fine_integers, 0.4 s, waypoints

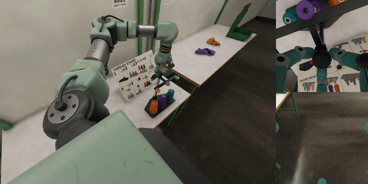R 460 -472 492, 94 -3 -34, -20 -86 -47, 142, tips 0 -82 147, 71 41 147, -71 41 147. L 508 359 294, 0 0 -100, -99 -13 0, 27, tips 0 21 147, 19 -11 147, -18 -11 146. Base. Head 50 50. Camera 74 58 714, 41 49 -77, 77 -64 0
46045,-47177,49152,-22770,6554,-16079,14210,0,-8185,14667,7073,4082,14673,-7072,4082,14673,50786,35856,29402,23623,-20689,-71,2687,0,2145,14664,1881,-1113,14669,-1815,-1057,14636,0,0,0,8733,8723

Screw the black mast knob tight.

46046,-47174,49151,-22771,6543,-16094,14210,0,-8180,14669,7068,4079,14675,-7068,4079,14675,50795,35819,29385,20537,-23751,-13,1061,0,145,13664,-619,387,13169,485,343,13236,-15,0,0,8731,8722
